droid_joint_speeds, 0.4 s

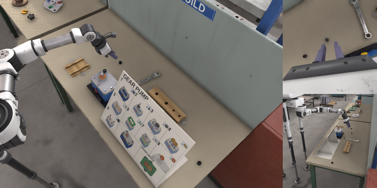R joints -75 84 86 92 97 63 -3, 832 246 105, 50 -12 -86, -22 -98 1, 27. Torso joints 669. Base. Camera 372 -506 998, 38 42 -82, 77 -63 3

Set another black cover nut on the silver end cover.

[-0.11, -0.34, 0.07, -0.01, 0.36, -0.58, -0.01, 0.75, 0.000, 0.000, 0.000, 0.000]
